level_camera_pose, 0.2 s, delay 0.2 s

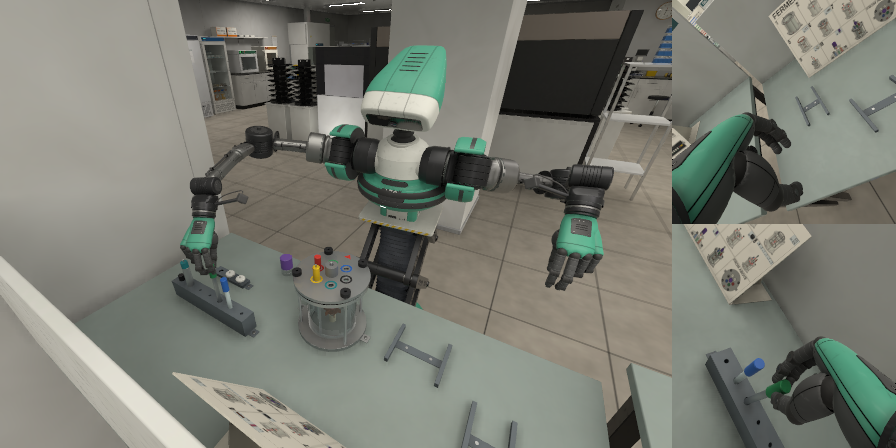R -345 519 652, -1 100 -1, -3 -1 -100, 9, tips 15 34 124, 24 58 125, 6 58 125, -10 41 57, -22 41 51. L 476 440 519, -1 100 0, 45 0 89, 46, tips 15 -16 124, 24 -77 125, 6 -77 125, -10 -40 66, -22 -39 60. Base. Camera 703, 0 51 86, 100 1 0
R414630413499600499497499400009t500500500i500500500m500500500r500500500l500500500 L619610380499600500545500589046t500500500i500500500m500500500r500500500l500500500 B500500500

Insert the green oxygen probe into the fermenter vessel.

R419615414500600500507500400000t501520493i498489496m500491495r500502499l501499500
